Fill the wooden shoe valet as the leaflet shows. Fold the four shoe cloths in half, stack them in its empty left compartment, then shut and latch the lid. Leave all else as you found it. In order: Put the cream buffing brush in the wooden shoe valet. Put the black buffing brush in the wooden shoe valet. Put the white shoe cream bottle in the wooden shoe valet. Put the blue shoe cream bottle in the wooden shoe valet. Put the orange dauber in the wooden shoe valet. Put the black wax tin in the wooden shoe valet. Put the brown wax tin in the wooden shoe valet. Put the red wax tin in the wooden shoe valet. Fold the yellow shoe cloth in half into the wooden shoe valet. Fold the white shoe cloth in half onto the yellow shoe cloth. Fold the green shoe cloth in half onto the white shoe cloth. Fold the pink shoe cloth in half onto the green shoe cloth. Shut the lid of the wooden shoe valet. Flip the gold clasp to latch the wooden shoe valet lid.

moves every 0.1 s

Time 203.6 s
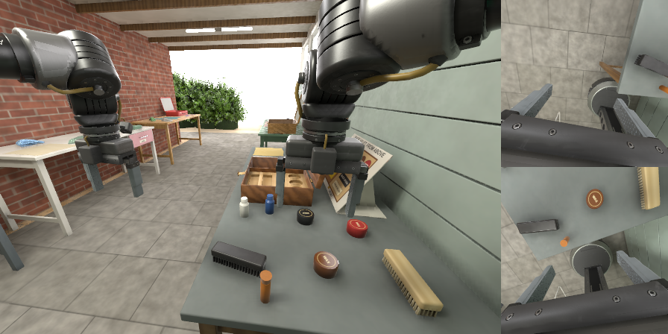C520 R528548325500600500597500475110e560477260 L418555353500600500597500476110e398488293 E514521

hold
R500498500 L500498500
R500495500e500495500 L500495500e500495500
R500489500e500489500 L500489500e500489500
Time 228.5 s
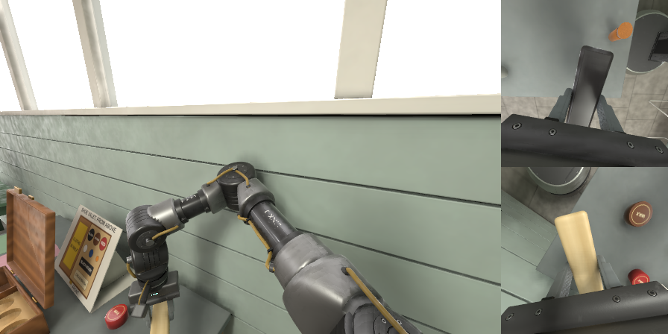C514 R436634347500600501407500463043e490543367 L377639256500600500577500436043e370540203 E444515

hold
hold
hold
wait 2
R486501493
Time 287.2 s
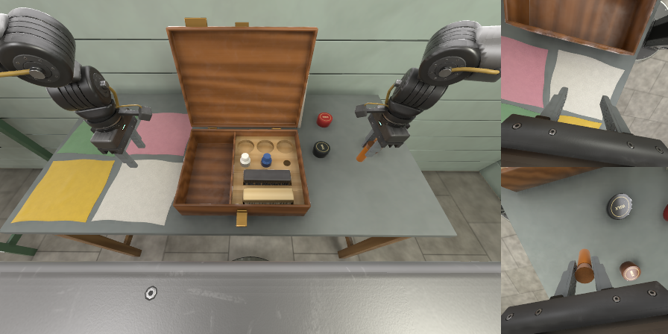C557 R588618342500600500501500600026e631527302 L418610332500600501499501400058e370518302 E500557

R451500505e470497527
R451500505e467497527
R451499505
R451500505
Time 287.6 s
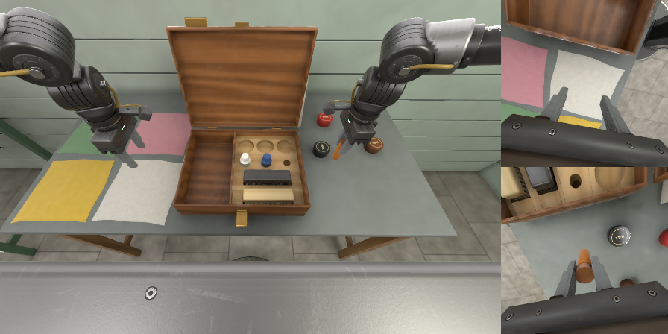C557 R571618344501600500501500600026e618525313 L418610332500600501499501400058e370518302 E500557

R451500505
R452500505
R451499505e458499520
R451500505e457498518
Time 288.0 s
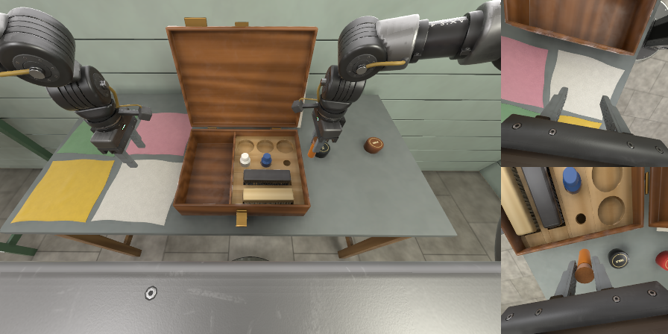C557 R548618347500600500501500600026e601525322 L418610332500600501499501400058e370518302 E500557

R453501505e457501516
R461507504e465507513
R471514502e473510510
R484520501
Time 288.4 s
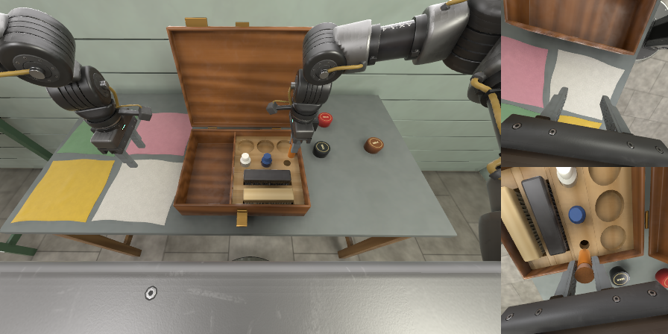C557 R534622348500600500501500600026e587527328 L418610332500600501499501400058e370518302 E500557

R495521501
R500518500
R500513500
R500507500
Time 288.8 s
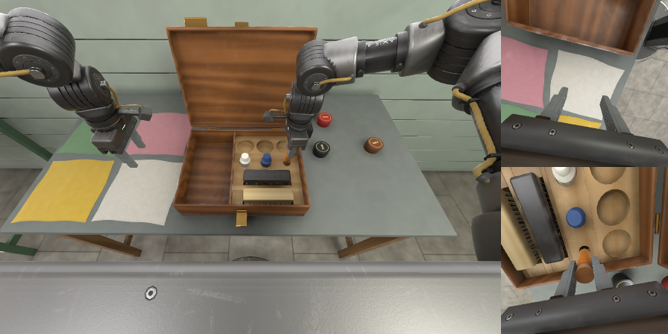C557 R533628348500600500501500600026e585533329 L418610332500600501499501400058e370518302 E500557

hold
hold
hold
R501502499
R501504500
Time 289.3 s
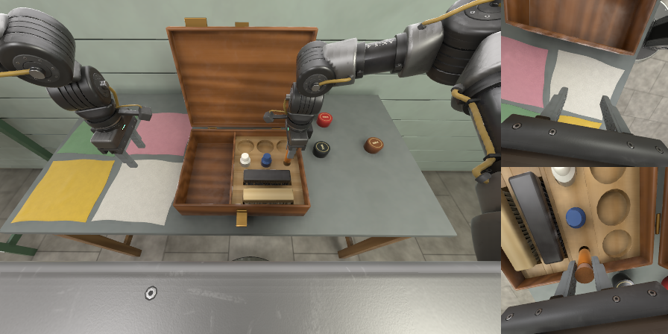C557 R533629348500600500501500600026e585533330 L418610332500600501499501400058e370518302 E500557

R500506500
R500508500
R500509499
R501510500
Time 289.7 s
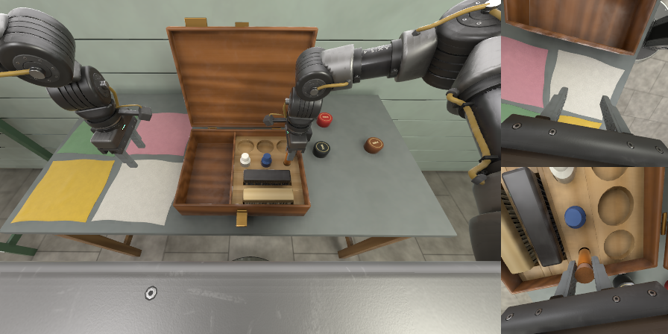C557 R533632348500600500501500600026e585536330 L418610332500600501499501400058e370518302 E500557

R500510500
R500511500
R500511500
R500511500
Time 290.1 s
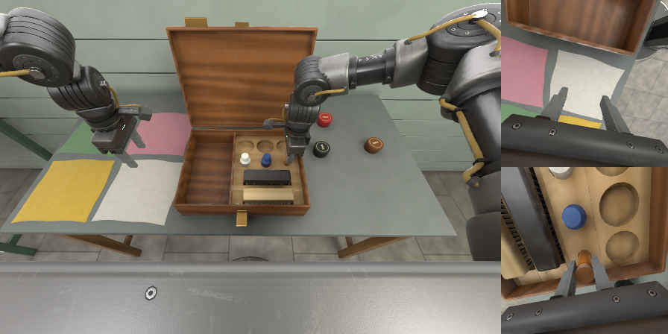C557 R533636348500600500501500600026e584539330 L418610332500600501499501400058e370518302 E500557

R500511499
R500510499
R500508500
R500506500
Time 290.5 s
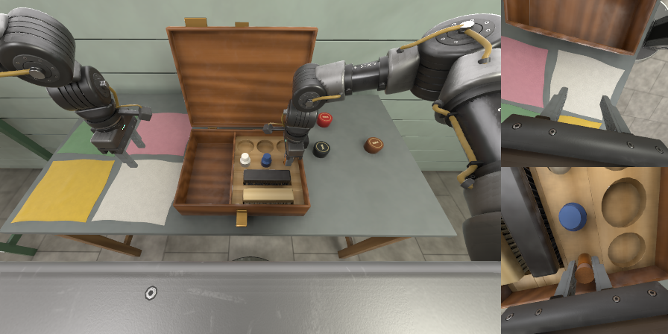C557 R533640348500600500501500600026e584542331 L418610332500600501499501400058e370518302 E500557

R500504500
hold
hold
R500500500500500500517
hold
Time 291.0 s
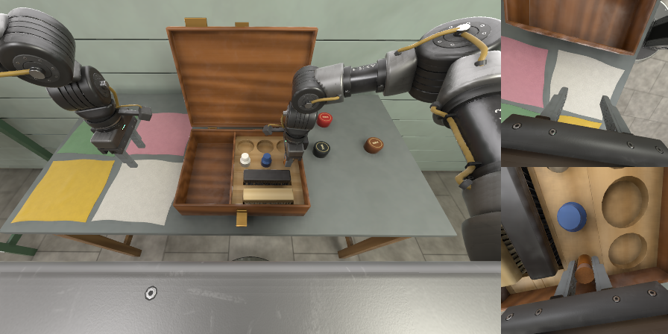C557 R533642348500600500501500600026e583543331 L418610332500600501499501400058e370518302 E500557

hold
hold
hold
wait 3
R500494500
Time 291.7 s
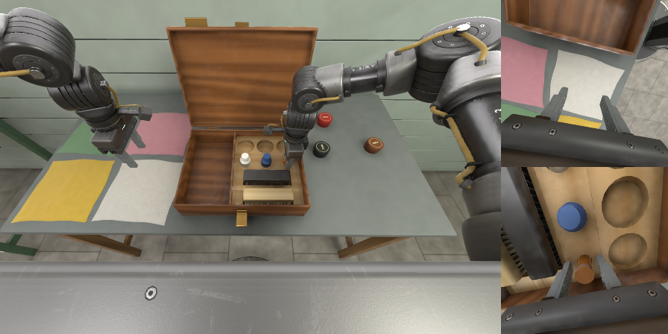C557 R533641348500600500501500600043e583543331 L418610332500600501499501400058e370518302 E500557

R501487500
R501477500e501482498
R504471501500500500507e505476496
R514471507
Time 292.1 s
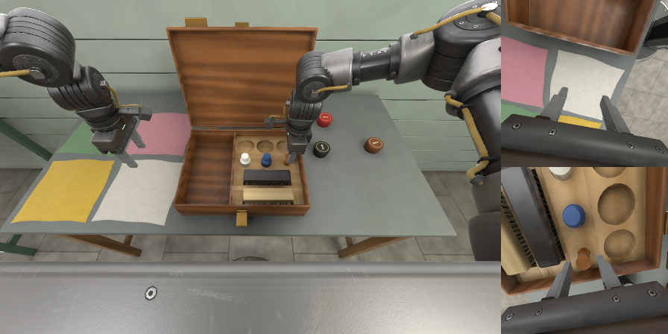C557 R534632349500600501501499600043e585536330 L418610332500600501499501400058e370518302 E500557

R527476514500500500518
R538487520
R544498523499500500513
R546503525
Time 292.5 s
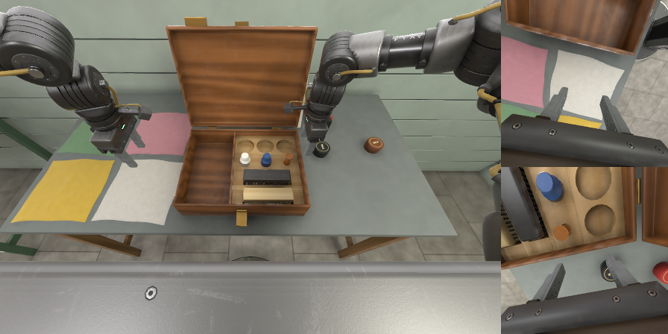C557 R550627357500600500501500600072e594532327 L418609332500600501499501400058e370518302 E500557

R545503525500500500511
R545505525e518501493
R543508523501500500503
R535515519
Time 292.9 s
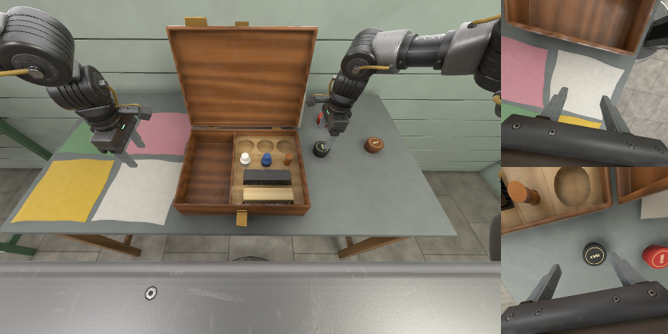C557 R566629366500600500501500600086e602533324 L418609332500600501499501400058e370518302 E500557

R525524513
R514531508
R506533504
R501529501
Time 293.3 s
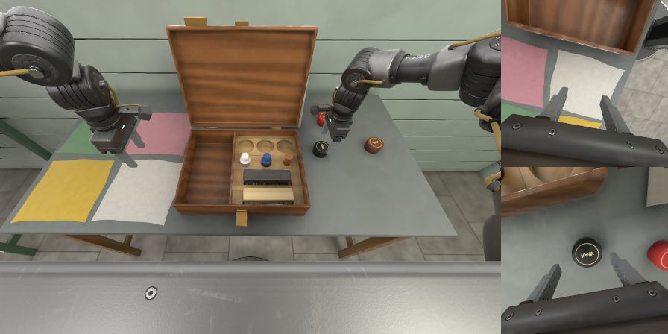C557 R573642369500600500501500600086e603541324 L418609332500600501499501400058e370518302 E500557

R501523500
R501520500
R500518500
R499514500
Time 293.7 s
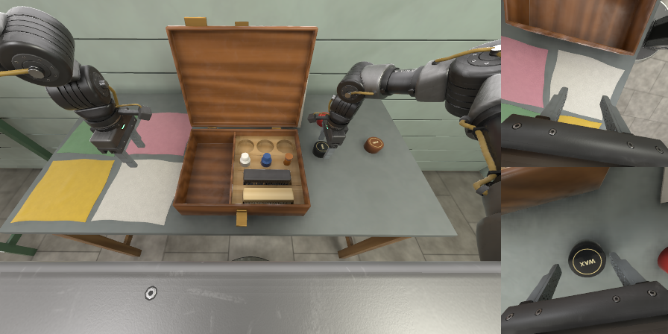C557 R573650370500600500501500600086e601547325 L418609332500600501499501400058e370518302 E500557

R499511500
hold
hold
hold
R499500501500500500484
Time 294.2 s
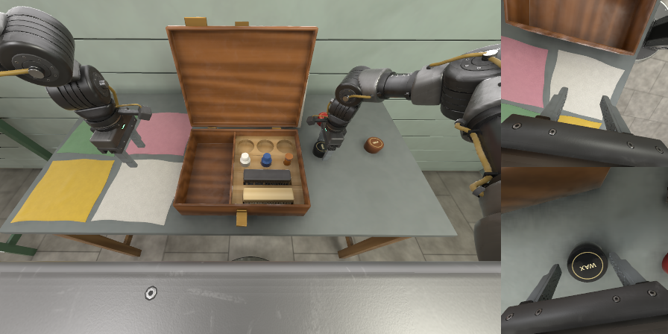C557 R573652370500600500501500600086e601549326 L418609332500600501499501400058e370518302 E500557

R498501503
R498501503
hold
hold
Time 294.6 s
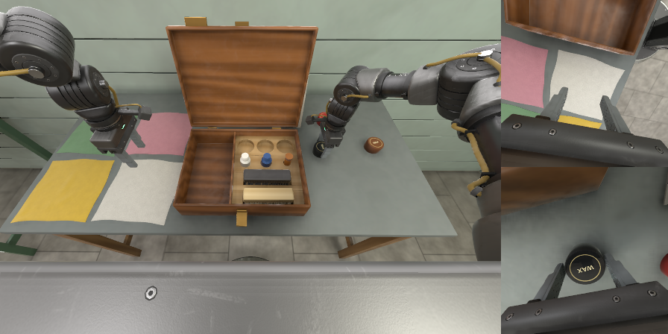C557 R572653370500600500501500600070e600550326 L418609332500600501499501400058e370518302 E500557

hold
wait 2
R500499500500500500460
R500499500500500500460
R500500500500500500460
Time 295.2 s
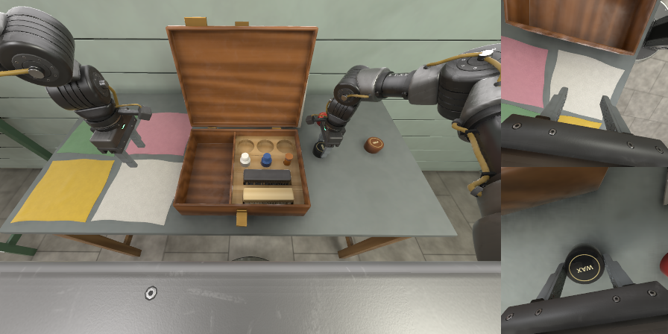C557 R572652370500600500501500600064e600550326 L418609332500600501499501400058e370518302 E500557

R500500499500500500490
R500500499500500500490
R500500500500500500490
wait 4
R500494500e500493500
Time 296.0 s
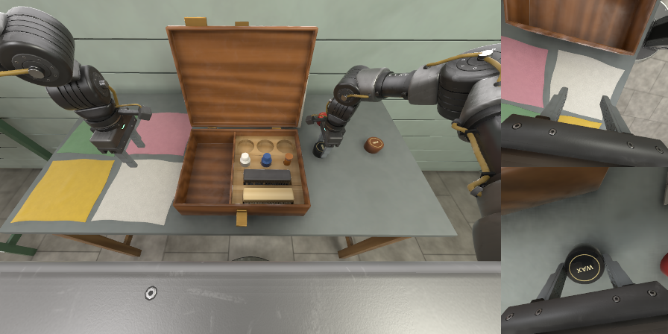C557 R572652370500600500501500600063e600550326 L418609332500600501499501400058e370518302 E500557

R500487500e501487500
R500479499
R499472499
R498466498
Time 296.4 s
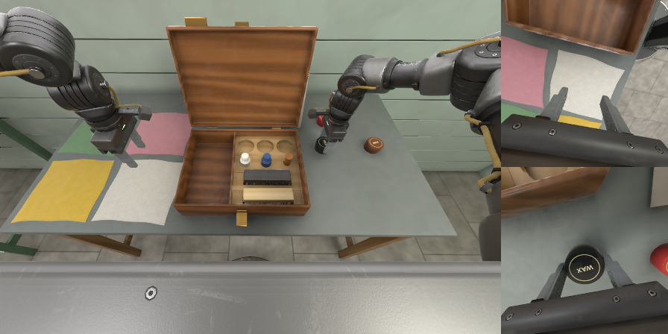C557 R572645370500600500501500600063e601544325 L418610332500600501499501400058e370518302 E500557

R497461497
R495460496
R490461497
R477470497
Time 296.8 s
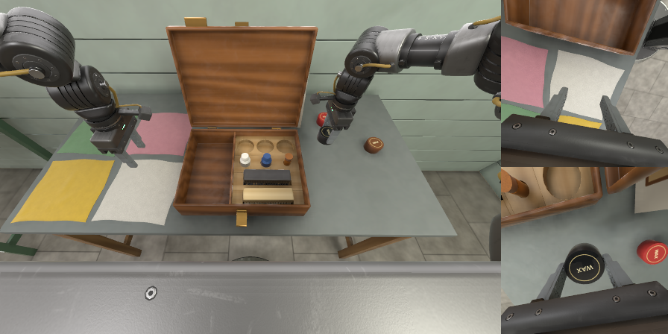C557 R569628369500600501501499600063e603534324 L418610332500600501499501400058e370518302 E500557

R464480498
R455490499e468493511
R451496500e463496512
R450499499
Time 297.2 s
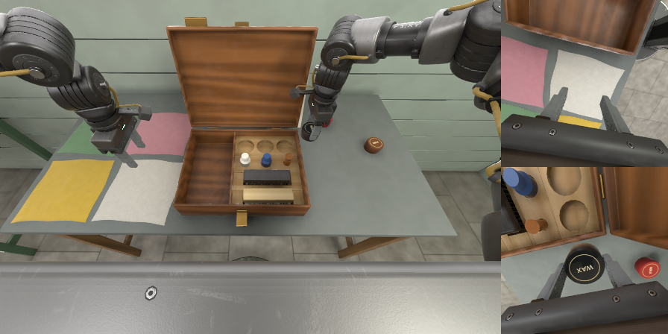C557 R551624369500600500501500600063e592530327 L418610332500600501499501400058e370518302 E500557

R450500499
R451500499
R451500499
R450500499
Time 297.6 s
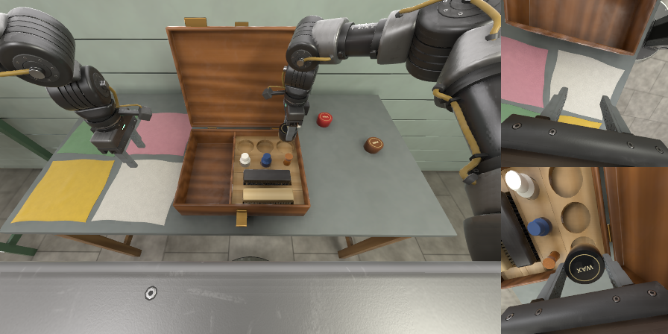C557 R533624368500600500501500600063e576532331 L418610332500600501499501400058e370518302 E500557

R451499499
R451499499e454501501
R451500499
R451500499
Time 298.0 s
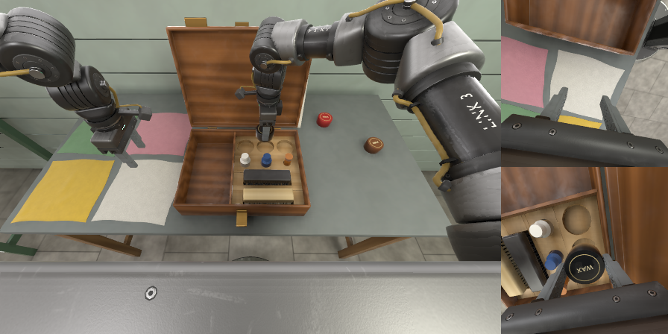C557 R510624368500600500501500600063e557533332 L418610332500600501499501400058e370518302 E500557

R453502499
R461508499
R472514500
R486519500
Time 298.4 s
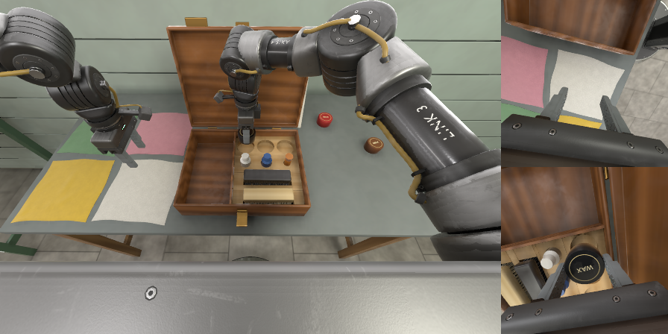C557 R495628368500600500501500600063e541538330 L418610332500600501499501400058e370518302 E500557

R496521500
R500518500
R500513500
R500507500
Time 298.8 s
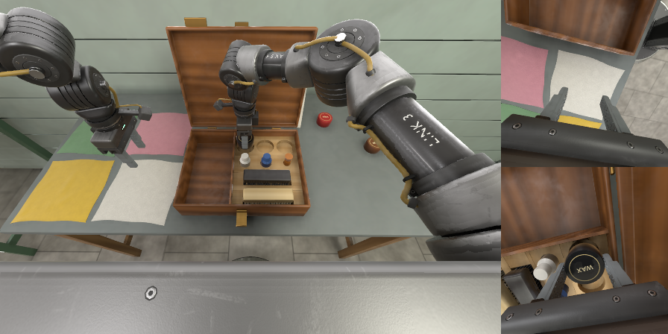C557 R495635368500600500501500600063e538544329 L418610332500600501499501400058e370518302 E500557

hold
hold
hold
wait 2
R500501500
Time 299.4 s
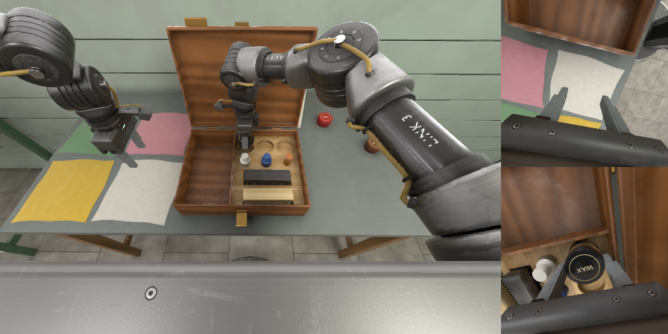C557 R495635368500600500501500600063e538544329 L418610332500600501499501400058e370518302 E500557

R500503500
R500505499
R501506499
R501507499
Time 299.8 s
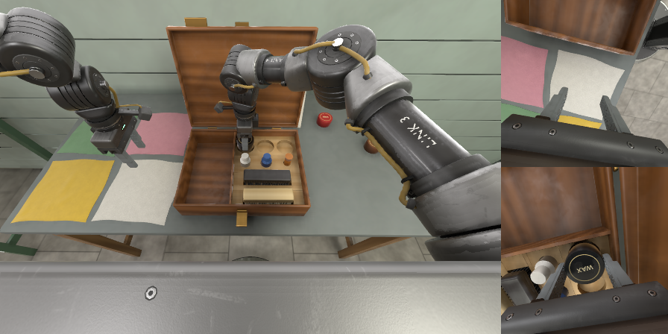C557 R495637368500600500501500600063e538546329 L418610332500600501499501400058e370518302 E500557

R501508500
R500509500
R500508500
R500506500
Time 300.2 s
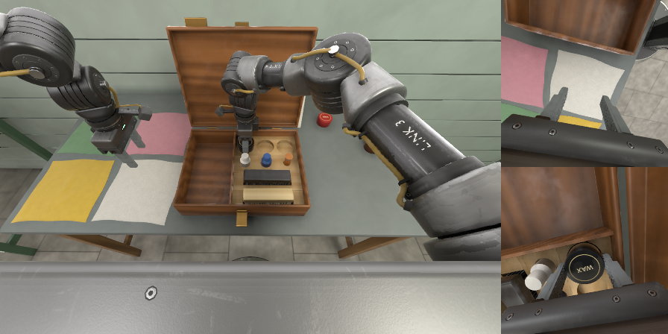C557 R495641368500600500501500600063e538548329 L418610332500600501499501400058e370518302 E500557

R500504500
R500503499
hold
hold
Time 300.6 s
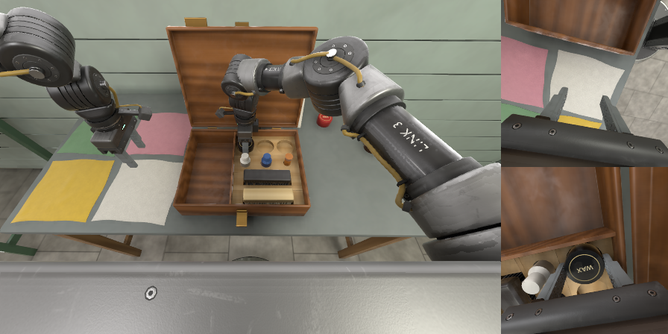C557 R495642368500600500501500600063e538549329 L418610332500600501499501400058e370518302 E500557

hold
R500499500500500500514
R500499500500500500507
hold
hold
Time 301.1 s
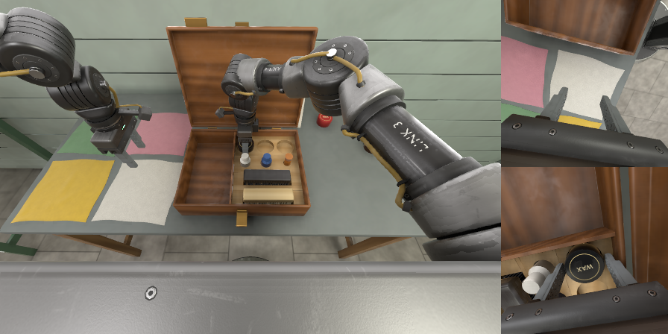C557 R495642368500600500501500600070e537549329 L418610332500600501499501400058e370518302 E500557

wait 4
R500495500
R501489500
R501480500
R504473499
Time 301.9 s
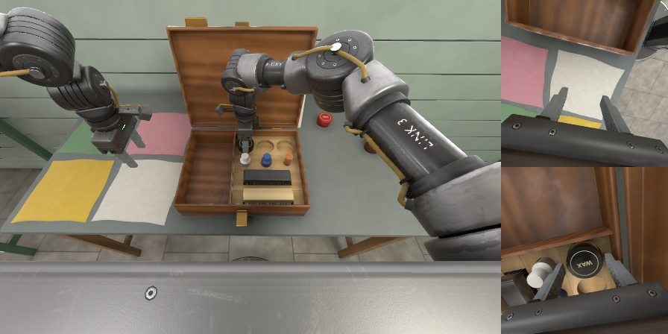C557 R495638368500600500501500600070e538546329 L418610332500600501499501400058e370518302 E500557

R516470499e519474503
R531474499499500500503
R545484499
R553493500500500500504
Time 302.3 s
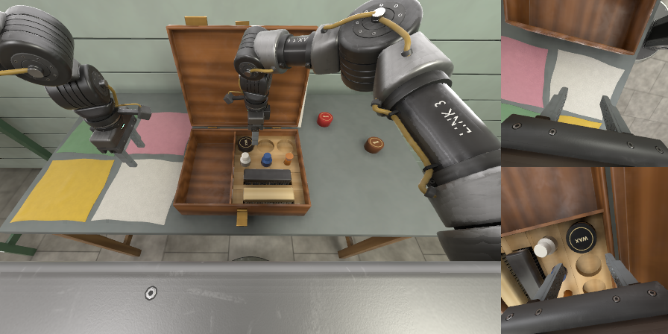C557 R504628368500600500501500600072e552536332 L418609332500600501499501400058e370518302 E500557

R556500500
R557500500
R556500500e549493497
R555500500499500500504
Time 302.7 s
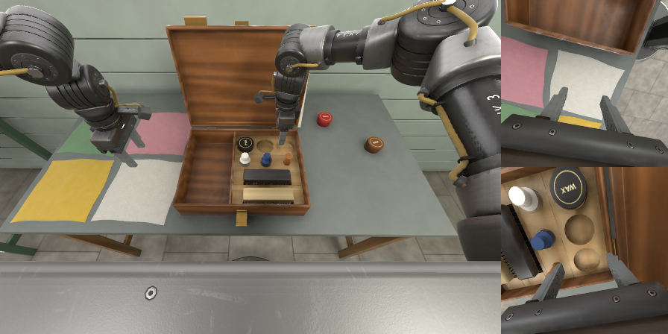C557 R529627368500600501501499600074e573534331 L418609332500600501499501400058e370518302 E500557

R556500500
R556500500
R556500500
R556500500e539496487
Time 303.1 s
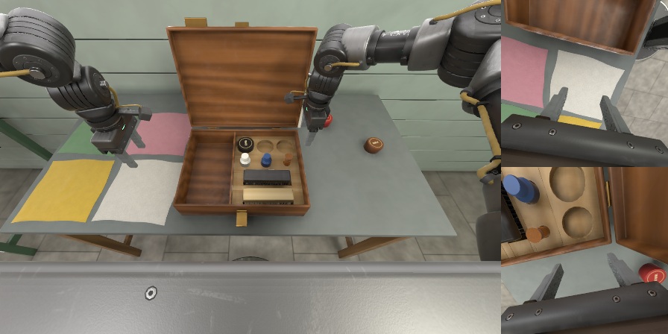C557 R552628368500600500501500600078e592534328 L418610332500600501499501400058e370518302 E500557

R556501502e536496486
R555501503500501500504e533498486
R555502504e531501486
R556503506e527502487
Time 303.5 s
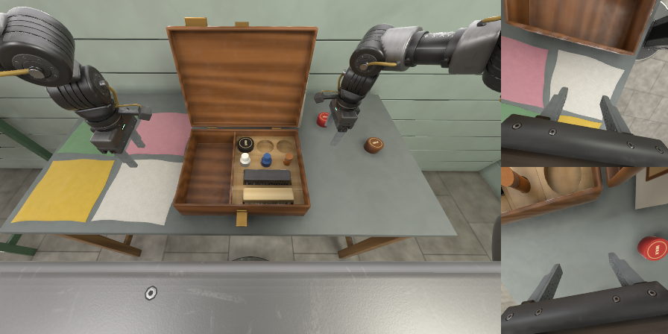C557 R575628369499600500501500600082e606533322 L418610332500600501499501400058e370518302 E500557

R556504507
R555503507501500499503e523508488
R555503506e521510489
R556503506
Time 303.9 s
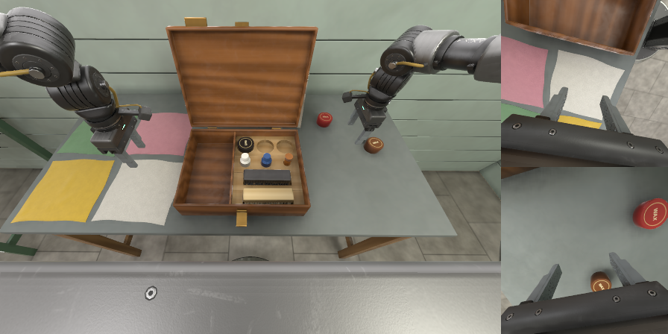C557 R595630371500600500501500600085e615536317 L418610332500600501499501400058e370518302 E500557

R556503506
R555504506e508512496
R549511506
R541518505500500500503
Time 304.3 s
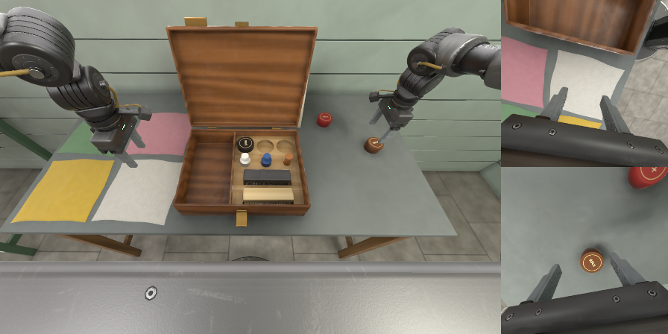C557 R618631373500600500501500600085e618540315 L418610332500600501499501400058e370518302 E500557

R526525504e495527505
R513530503
R504530502
R501524501
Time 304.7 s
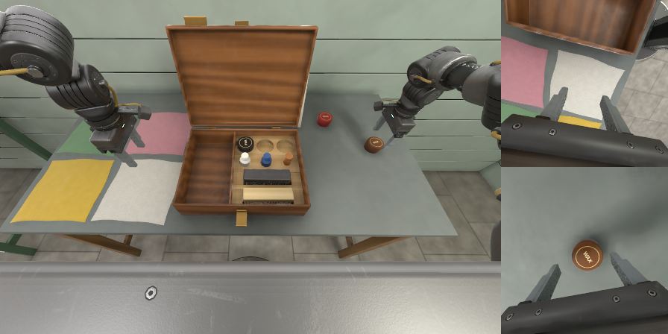C557 R627643375499600500501500600088e616550318 L418609332500600501499501400058e370517302 E500557

R500521500
R499519500
R499515500
R500511500
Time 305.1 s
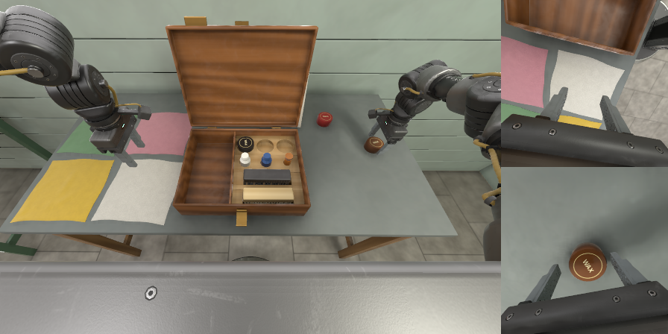C557 R627651375500600500501500600088e614556319 L418609332500600501499501400058e370518302 E500557

hold
R500502500
hold
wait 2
R501499501500500500483
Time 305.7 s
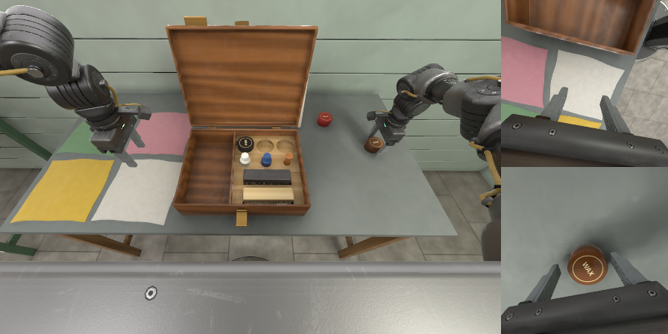C557 R627652375500600500501500600088e613557319 L418609332500600501499501400058e370518302 E500557

R502499503
hold
R501500501
hold
hold
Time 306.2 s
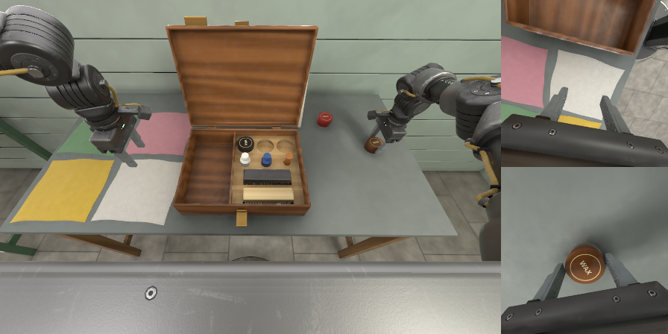C557 R628652376500600500501500600071e612558320 L418609332500600501499501400058e370518302 E500557

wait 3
R500500500500500500460
R500500500500500500460
R500500500500500500460
R500500499500500500460
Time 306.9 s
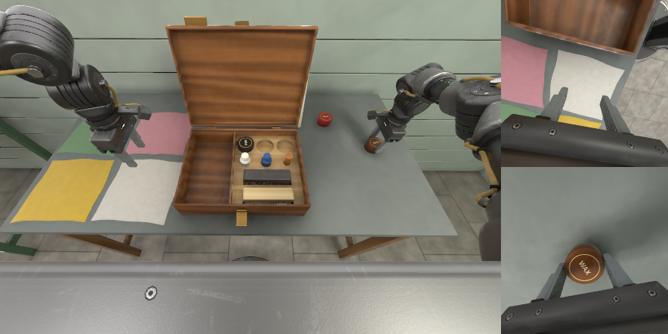C557 R628652376500600500501500600064e612558320 L418609332500600501499501400058e370518302 E500557

R500500500500500500490
R500500500500500500490
R500500500500500500490
hold
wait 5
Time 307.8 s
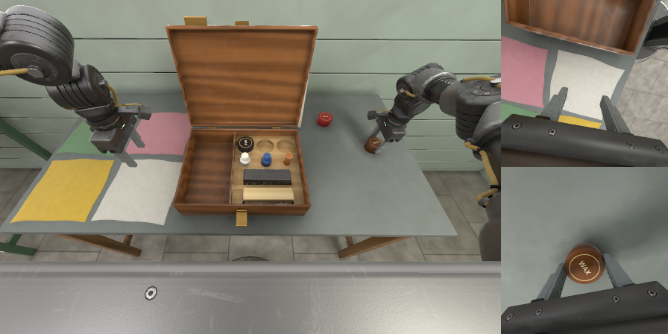C557 R628652376500600500501500600064e612558320 L418609332500600501499501400058e370518302 E500557

R500494499
R499487499
R496478499
R491472498
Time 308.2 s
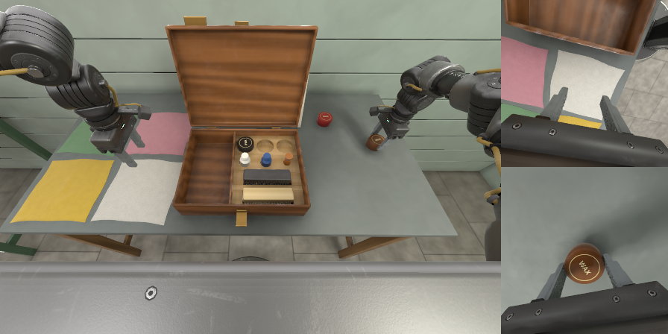C557 R627648375500600500501500600064e614554318 L418609332500600501499501400058e370518302 E500557

R480470495
R470469493
R466470492
R465470492
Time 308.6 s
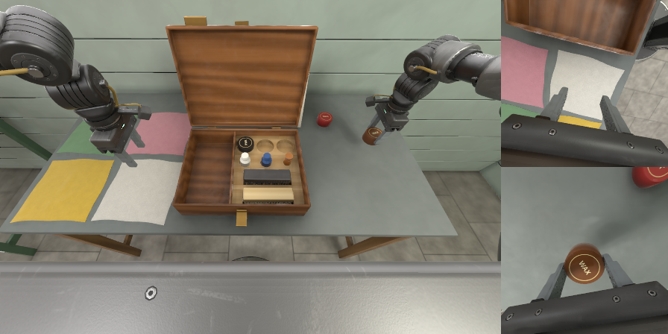C557 R615634373500600501501499600064e619544315 L418609332500600501499501400058e370518302 E500557

R464473492e499479499
R461475493
R456481494
R451486496e485485508
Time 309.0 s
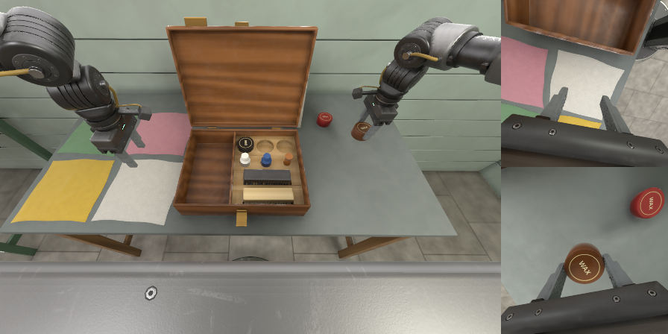C557 R598625370500600501501499600064e619537315 L418609332500600501499501400058e370518302 E500557

R450493497e479488512
R448497497e476493514
R447499497
R449500498
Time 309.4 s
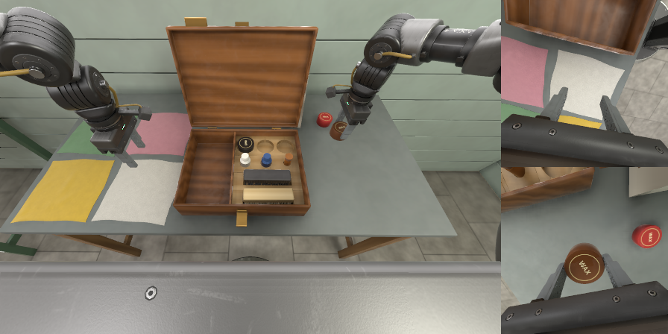C557 R577624369500600500501500600064e610534320 L418610332500600501499501400058e370518302 E500557

R449500498
R448500498e468497514
R448500498e463493514
R448499498e461494513
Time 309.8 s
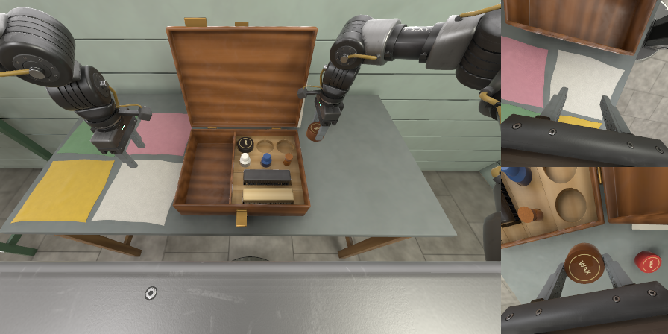C557 R556624369500600500501500600064e597533326 L418610332500600501499501400058e370518302 E500557

R449499497e461499512
R448499498e462501510
R448500498
R448500498
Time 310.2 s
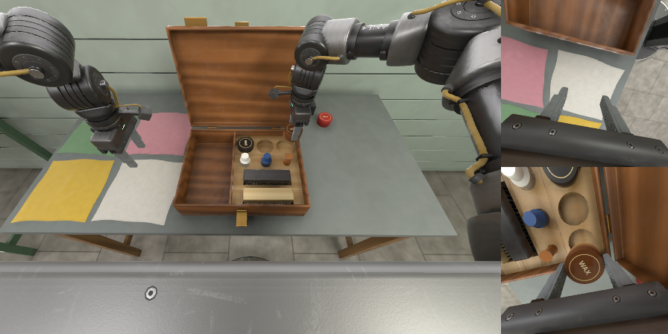C557 R535624368500600500501500600064e580533330 L418610332500600501499501400058e370518302 E500557

R449500497
R450502497
R460508498
R472515499
